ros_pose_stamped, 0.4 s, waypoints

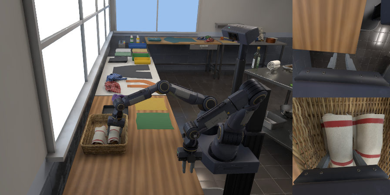R 706 -131 35, 18 0 -98, 98 -1 18, 69. L 324 359 123, 0 0 -100, -100 0 0, 26. Base. Camera 613 1289 905, -8 -92 -39, -100 7 2
right_pose: {position: {x: 0.7060, y: -0.1306, z: 0.0350}, orientation: {x: 0.706, y: 0.703, z: 0.063, w: 0.061}}
right_gripper: {position: 0.0690}
left_pose: {position: {x: 0.3235, y: 0.3588, z: 0.1226}, orientation: {x: 0.707, y: -0.707, z: 0.000, w: 0.002}}
left_gripper: {position: 0.0265}
base: {forward: 0.0000, left: 0.0000, turn_left: 0.000}

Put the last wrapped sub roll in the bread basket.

right_pose: {position: {x: 0.7036, y: -0.1304, z: 0.0303}, orientation: {x: 0.706, y: 0.704, z: 0.055, w: 0.056}}
right_gripper: {position: 0.0665}
left_pose: {position: {x: 0.3238, y: 0.3586, z: 0.1218}, orientation: {x: 0.708, y: -0.707, z: 0.000, w: 0.002}}
base: {forward: 0.0001, left: 0.0004, turn_left: 0.000}
